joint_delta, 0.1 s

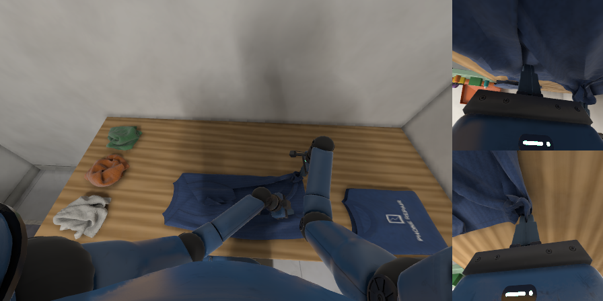R joints 16 22 77 0 -99 76, 548 -348 863, 0 0 -100, 100 -4 0, 3. L joints -49 15 68 33 -53 -54, 370 -269 820, 1 -68 -73, 100 0 1, 0. Torso joints 735. Base. Head 3 54. Camera 102 5 1651, 58 3 -81, 5 -100 0

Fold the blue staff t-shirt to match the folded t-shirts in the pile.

R500500500500499499499 L499502490500503499501 B500500500 E500500
